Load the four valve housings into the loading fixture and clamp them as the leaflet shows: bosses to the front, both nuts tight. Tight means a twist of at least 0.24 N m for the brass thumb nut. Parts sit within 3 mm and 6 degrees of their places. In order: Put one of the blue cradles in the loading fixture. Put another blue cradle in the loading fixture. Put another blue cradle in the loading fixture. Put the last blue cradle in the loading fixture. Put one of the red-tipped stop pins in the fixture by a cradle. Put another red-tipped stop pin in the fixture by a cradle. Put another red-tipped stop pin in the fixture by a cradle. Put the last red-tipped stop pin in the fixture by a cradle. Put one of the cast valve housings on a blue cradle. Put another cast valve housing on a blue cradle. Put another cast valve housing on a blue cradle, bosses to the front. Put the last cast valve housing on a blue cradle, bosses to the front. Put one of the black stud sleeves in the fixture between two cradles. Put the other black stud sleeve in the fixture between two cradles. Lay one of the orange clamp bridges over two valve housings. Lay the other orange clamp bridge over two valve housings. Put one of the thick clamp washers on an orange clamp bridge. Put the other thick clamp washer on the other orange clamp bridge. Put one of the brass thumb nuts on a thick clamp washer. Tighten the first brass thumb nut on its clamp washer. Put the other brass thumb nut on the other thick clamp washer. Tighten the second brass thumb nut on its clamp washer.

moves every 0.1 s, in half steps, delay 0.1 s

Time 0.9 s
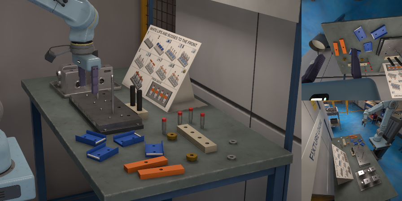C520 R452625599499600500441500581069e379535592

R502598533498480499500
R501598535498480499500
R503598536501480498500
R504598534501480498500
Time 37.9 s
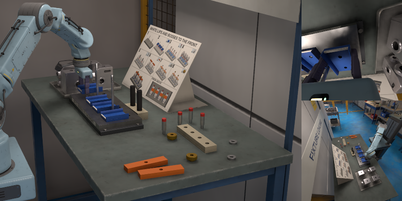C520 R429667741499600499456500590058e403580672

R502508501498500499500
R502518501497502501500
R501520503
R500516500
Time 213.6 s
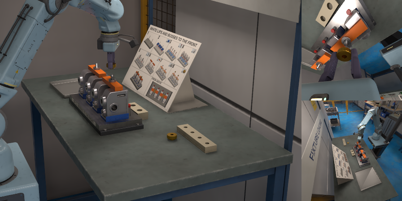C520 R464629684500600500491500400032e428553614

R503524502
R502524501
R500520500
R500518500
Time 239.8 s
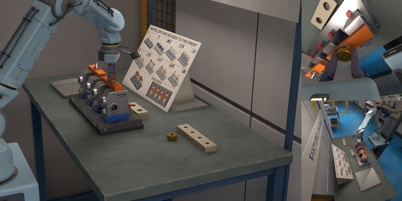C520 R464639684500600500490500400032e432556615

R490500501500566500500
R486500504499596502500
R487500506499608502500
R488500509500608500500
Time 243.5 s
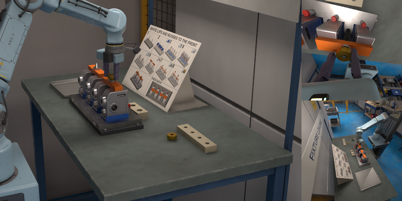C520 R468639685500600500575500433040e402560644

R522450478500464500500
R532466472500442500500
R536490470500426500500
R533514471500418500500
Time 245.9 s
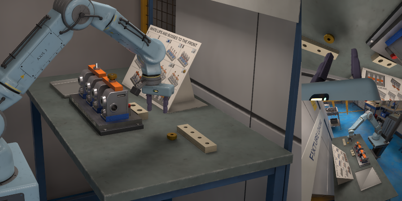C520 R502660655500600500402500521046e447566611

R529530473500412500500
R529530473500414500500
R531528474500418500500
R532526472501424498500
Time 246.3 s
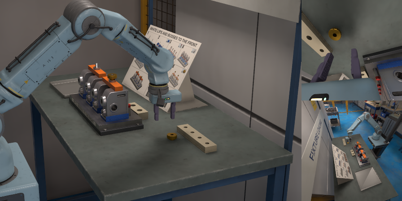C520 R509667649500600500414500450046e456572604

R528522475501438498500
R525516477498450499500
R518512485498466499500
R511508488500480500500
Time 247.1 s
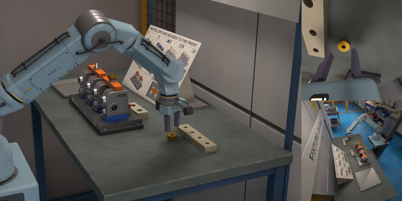C520 R515672643500600500443500418046e461577599

R502514501
R503528502
R503538502
R502536501502502501500
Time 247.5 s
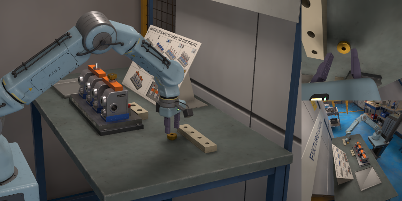C520 R516675644500600500443500418046e463579600

R502524501
R503512502500500500500
hold
hold
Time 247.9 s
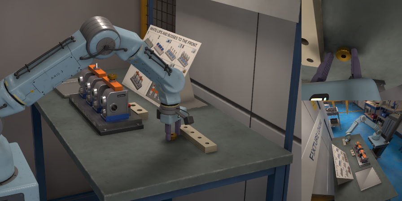C520 R516680644500600500442500418046e464582600

R500500500500500500460
R500500500500500500460
R500500500500500500460
R500500500500500500461
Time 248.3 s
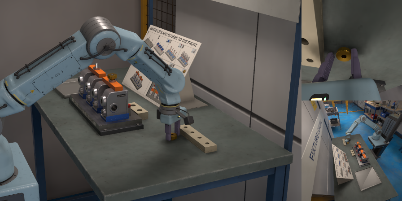C520 R516680644500600500442500418034e464582600

hold
hold
hold
hold
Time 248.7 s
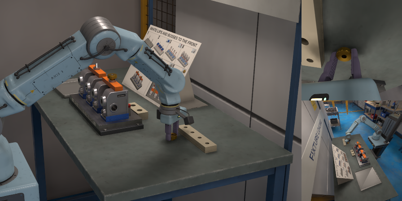C520 R516680644500600500442500418033e464582601

R496478502
R492454509
R478438526500496500500
R461434544500494500500
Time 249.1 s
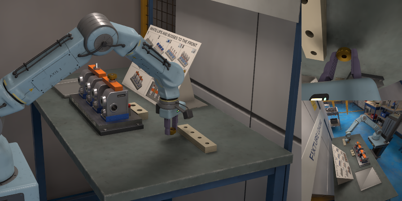C520 R513670648500600500444500417033e461577601

R448436558500492500500
R444438565500490500500
R443442566499490502500
R441442565500488500500
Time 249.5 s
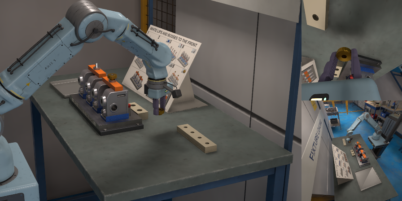C520 R502658660500600500449500414033e453569606

R442442564500488500500
R442442564502486501500
R444442565502486501500
R444442565500486500500
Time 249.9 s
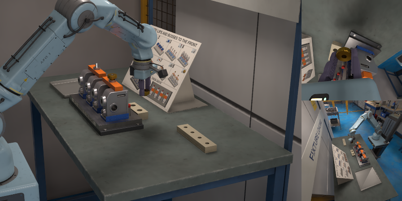C520 R489644675500600501459501409033e445564612

R443442566500484500500
R441444565499484502500
R441448565499484502500
R439454569500484500500
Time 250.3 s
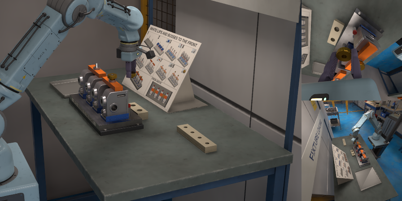C520 R476633690499600500471500404033e439562619

R437468572500484500500
R436482574500484500500
R433492577500484500500
R433492577500486500500
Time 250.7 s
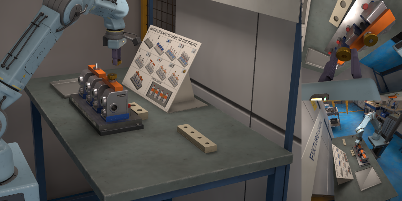C520 R463629704499600500481500402033e433564629

R434492575502486501500
R439496569502488501500
R449496556500492500500
R460496546500494500500
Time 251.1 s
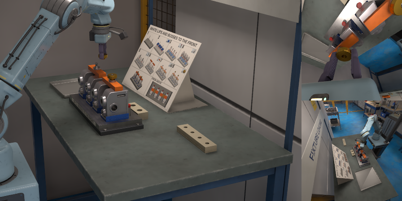C520 R450628719499600500489500401033e428570640

R473498531
R484498521500498500500
R492498509
hold
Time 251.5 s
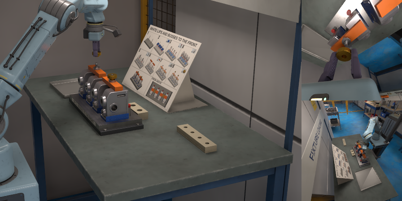C520 R446627724499600500491500400033e426572644

R500500500
hold
R498502499
R498512499
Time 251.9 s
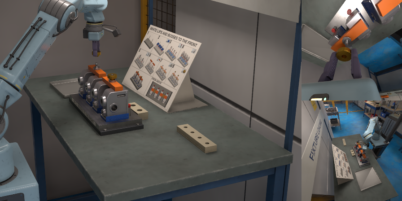C520 R446628724499600500491500400033e426572644

R497520501
R499526502
R500526500
R500524500
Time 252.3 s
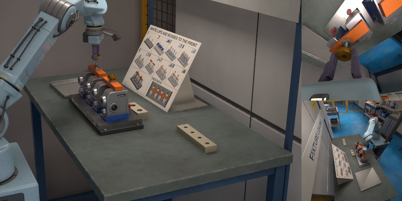C520 R446633724499600500491500400033e427573645

R500520500
R500516500
R500516500
R500510500
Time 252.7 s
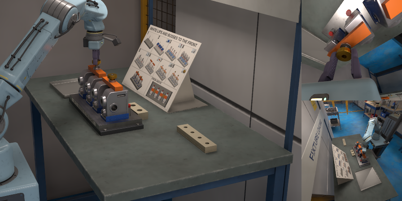C520 R446637724499600500491500400033e428574645

R499508502
R499506502
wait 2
R495504504500544500500
R490502506500586500500
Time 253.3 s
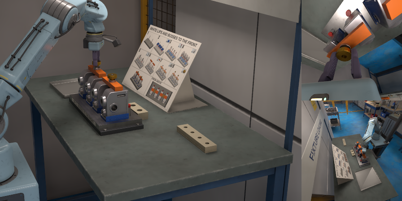C520 R445637724499600500479500402033e427573645

R489500507500604500500
R491500511500606500500
R492500514500606500500
R495500516500606500500
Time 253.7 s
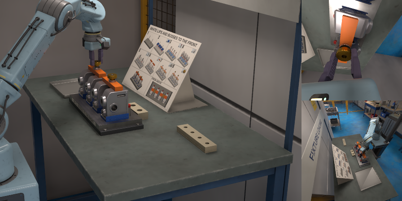C520 R443637725499600500422499437033e422572647

R497500517500608500500
R502500517500610500500
R504500516500608500500
R509500517502612501500
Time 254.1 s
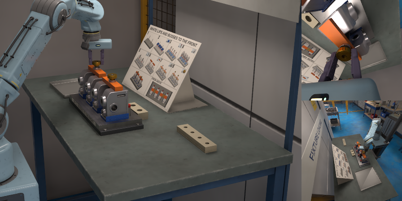C520 R442637728500600500401500512033e418574651

R512498516502614501500
R514498512500614500500
R517498510502614501500
R519498507502614501500
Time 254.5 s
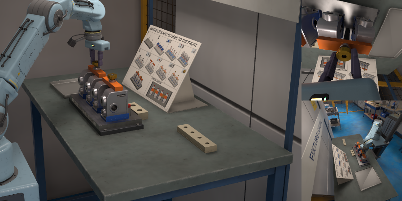C520 R444637731500600500452500588033e414577655

R519498504499614502500
R519498499501614503500
R518498497500616500500e497504505
R517498494500614500500
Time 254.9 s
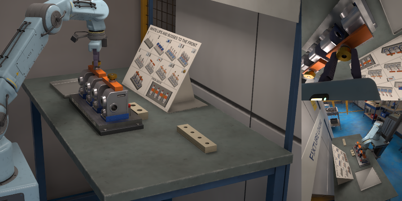C520 R447638732499600500524500597033e413579658

R515498490500612500500
R513498489500612500500
R510498487499610502500
R506498485499608502500
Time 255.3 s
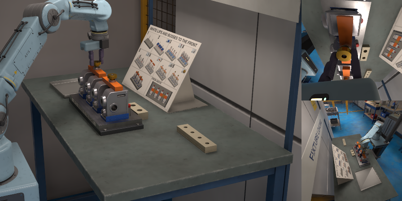C520 R450638730500600500588500548033e410578658

R502498485499608502500
R500498484499608502500
R496498486499610502500
R494498487499608502500
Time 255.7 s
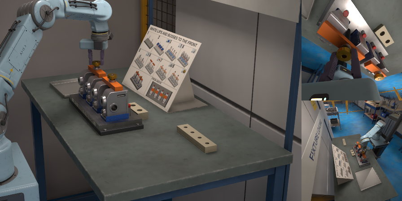C520 R450638726500600500595500469033e404577659

R495498493501572503500
R499498497502530501500
hold
hold
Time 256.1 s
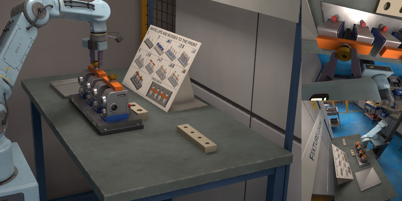C520 R449638725500600500574500433033e401576659

R504498500500500500510
R507498500500492500508
R511498504502454501500
R509502512502414501500
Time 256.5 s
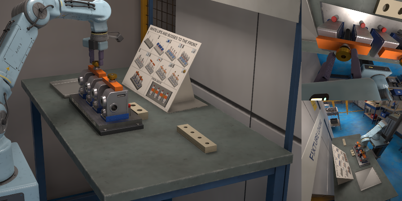C520 R451637725499600500587501451041e403576659

R506502517500396500500
R502500517501392498500
R499500518501392498500
R497500517500392500500
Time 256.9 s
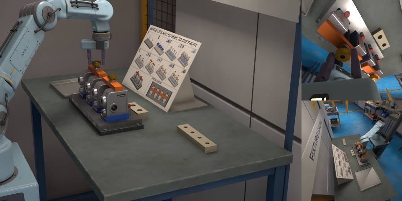C520 R451637729500600500595500530041e409578659

R493502517498392499500
R489500515501394498500
R484498512501392498500
R483500509500388500500
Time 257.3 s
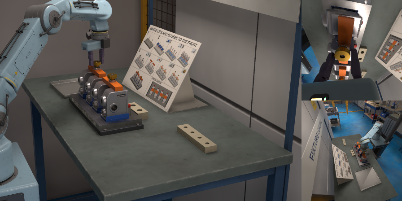C520 R449637732500600501544500590041e413580658

R483500506500388500500
R483500502500386500500
R480500498501388498500
R481500493501388498500
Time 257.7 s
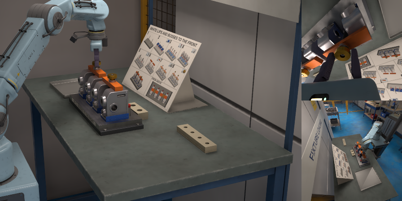C520 R445637732499600501461499592041e415578657

R483500490499388497500
R489500487499388497500
R490500485500388500500
R492500482500390500500
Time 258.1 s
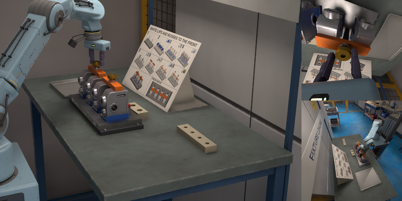C520 R442637730500600501409499542041e417575653

R497500482500392500500
R499500481500390500500
R506502482500392500500
R507500483501394498500
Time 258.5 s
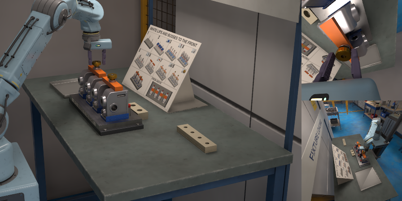C520 R442638725499600500412499453041e421572648

R511500485501394498500
R511500488500396500500
R516500493500400500500
R516500496500402500460
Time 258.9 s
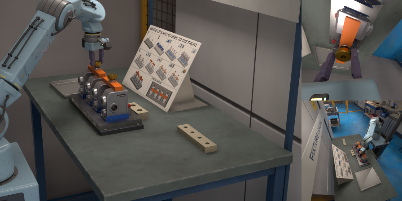C520 R445637723500600500469500405041e426572645

R512500500500430500500
R504502500500470500500
hold
R499500497
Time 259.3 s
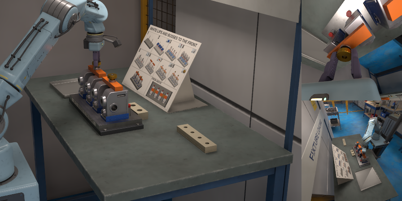C520 R446637724500600500492500400032e428573644

hold
R499500497500504500500
R496500500500532500500
R489502503499570502500
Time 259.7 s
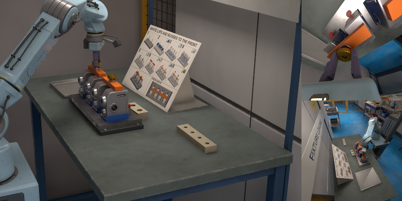C520 R446637724500600500483500401032e427573645

R487502506499594502500e487500506
R488502509500604500500
R490502510500606500500
R492502514499606502500
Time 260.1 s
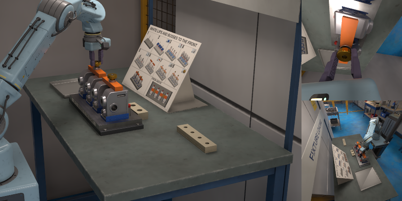C520 R443638725500600500421500439032e424572647

R495502516501608503500
R499502518502608501500
R502502517500608500500
R505502519499612502500
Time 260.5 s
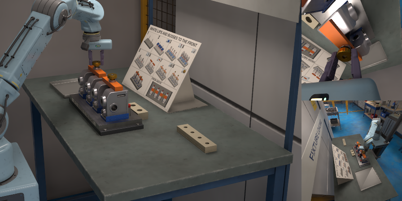C520 R442638728500600500403500524032e419573650

R508500518501614503500
R512500516502614501500
R515500513502614501500
R516500512502614501500
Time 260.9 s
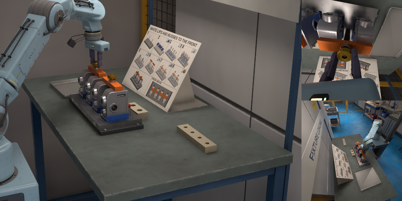C520 R444638731500600500445500583032e415576655

R518500508502614501500
R520500505502614501500
R521500500502614501500
R520500498502614501500
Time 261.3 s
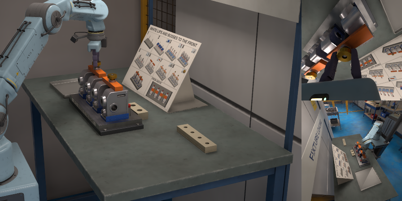C520 R447638731500600500536500593032e413579658

R517500494500614500500
R517500491500610500500
R514500487500610500500
R511500485500610500500
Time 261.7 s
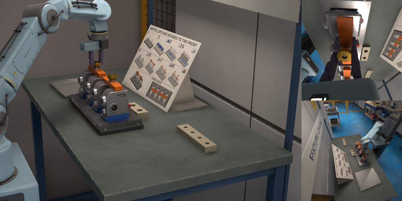C520 R450638729500600500593500537032e410579659

R506500485500608500500
R505500484499610502500
R500500484501610503500
R497500485501608503500
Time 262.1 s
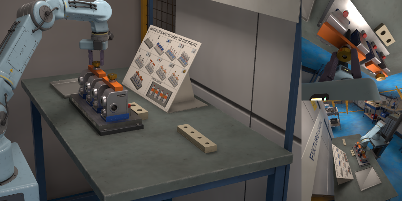C520 R450638726500600500591500458032e405577659

R495500488499590502500
R499500495499548502500
hold
hold
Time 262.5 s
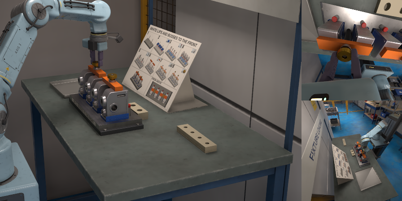C520 R449638725500600500574500433032e401577660

R504498498500500500510
R506498497500492500500
R510498503500454500500
R509500512500414500500
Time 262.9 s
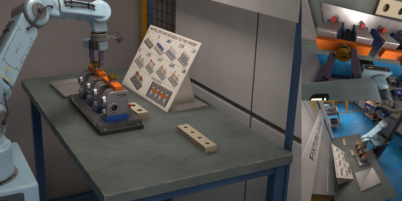C520 R451638725500600500587500451042e403577659

R506500517500396500500
R503500518500392500500
R499500518500394500500
R494500518500390500500
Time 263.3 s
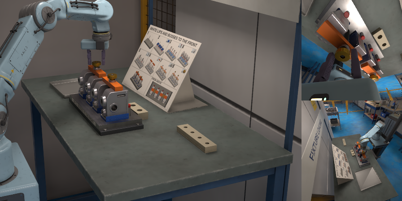C520 R451638729500600500596500529042e409579659

R493500517500392500500
R489500515501392498500
R486500513501392498500
R483500509500388500500
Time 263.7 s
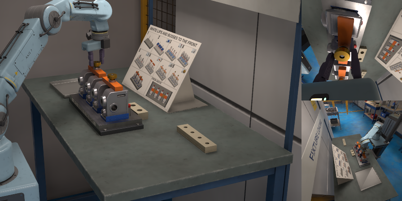C520 R449638732500600501545500590042e412580659

R483500506500388500500
R481500501500386500500
R481500496501386498500
R482500494501388498500
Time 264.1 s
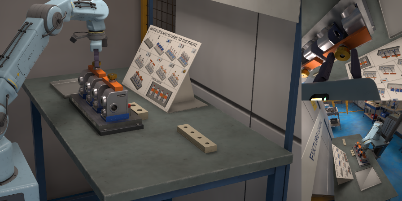C520 R445638732499600501472499596042e414579657

R483500490500386500500
R485500487500386500500
R488500484501386498500
R494500483501388498500
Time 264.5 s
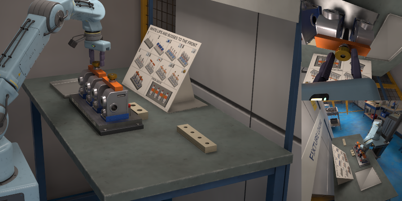C520 R442638729499600501405499533042e417575653

R498500480501390498500
R501500482501392498500e526488476
R503500483500392500500
R507502483498392499500
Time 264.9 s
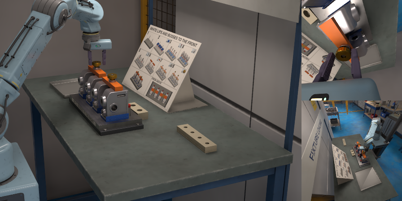C520 R442638726499600501407499463042e422572648

R511500485500394500500
R511500488500398500500
R517500491500398500500
R515502497500400500460
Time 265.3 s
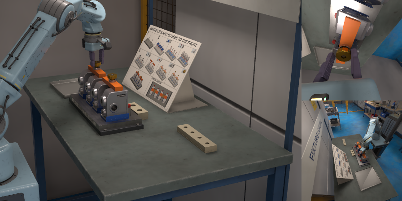C520 R445638723499600500461500408042e427573645

R512500500500432500460
R504500500500472500461
hold
hold
